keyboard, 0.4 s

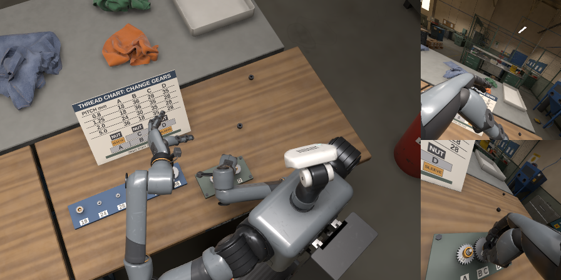R 63 1648 695, 0 100 0, 27 0 96, 17, tips 17 30 123, 25 64 124, 6 64 124, -14 43 56. L -104 1217 661, 53 45 71, 79 4 -61, 96, tips 17 13 122, 29 -106 123, 6 -107 125, -18 -107 121. Base. Camera 2581, 0 89 45, 100 0 0

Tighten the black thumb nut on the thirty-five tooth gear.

R> d1 f1 q12 z6 thumb 0 -6 1 index 0 4 1 middle 0 5 1 ring 0 0 1
